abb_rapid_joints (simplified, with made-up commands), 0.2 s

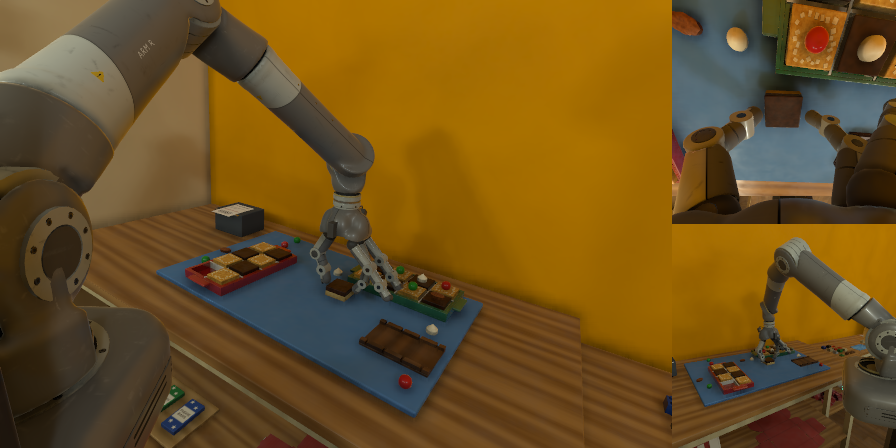R joints 3 51 -44 93 23 62 47, 547 -336 51, -2 -3 -100, -57 -82 4, 58, tips 0 -42 176, 30 125 157, 0 40 178, -30 125 157. Torso joints 710. Base. Camera -200 -232 437, 94 -10 -32, -8 -99 9
MoveAbsJ [3.3,50.8,-43.8,93.2,22.7,61.9,47.3], v10, fine, tool0;
g_MoveTo 58.4;
Set_thumb [0.0,-41.8,175.8];
Set_index [30.3,124.8,156.8];
Set_middle [0.0,39.8,178.2];
Set_ring [-30.3,124.5,156.9];
Set_torso [710.0];
Set_base [0.0,0.0,0.0];

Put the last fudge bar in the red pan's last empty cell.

MoveAbsJ [3.3,51.1,-43.6,93.3,23.1,61.5,47.4], v20, fine, tool0;
g_MoveTo 58.5;
Set_thumb [0.0,-42.2,175.9];
Set_index [30.3,125.6,156.7];
Set_middle [0.0,40.1,178.2];
Set_ring [-30.3,124.2,157.2];
